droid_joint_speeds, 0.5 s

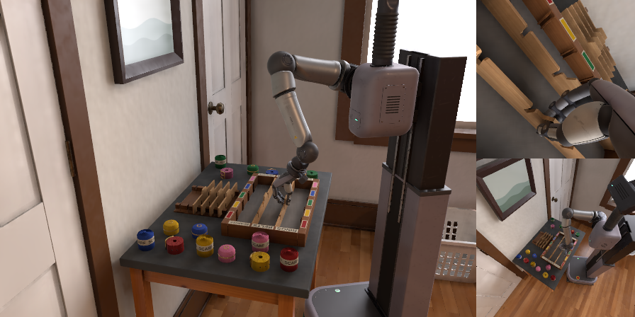R joints 109 -7 35 119 -114 -59 158, 343 -8 42, -17 -1 -99, 87 -48 -14, 4, tips 13 29 105, 17 44 102, 3 47 105, -11 48 103. Torso joints 764. Base. Camera 659 1192 679, -12 -92 -36, -99 14 -2

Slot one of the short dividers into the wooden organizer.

[0.29, 0.10, 0.14, 0.18, 0.19, -0.02, -0.14, 0.84, 0.000, -0.009, 0.000, 0.000, 0.010, 0.004, 0.000, 0.007, 0.000, 0.000, 0.006, 0.000, 0.000, 0.000, 0.000, 0.000]
